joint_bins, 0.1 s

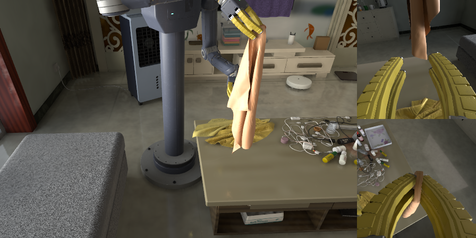R joints 96 40 -86 113 78 -75 -102, 687 -96 1197, 69 34 -64, 43 -90 0, 0. L joints -13 13 -15 110 74 -27 128, 487 84 802, 78 -61 -14, -62 -79 0, 45. Camera 1270 -849 1455, -68 48 -56, 58 82 -1

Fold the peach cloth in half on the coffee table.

126 131 130 124 138 139 102 0 128 128 128 128 128 128 128 102
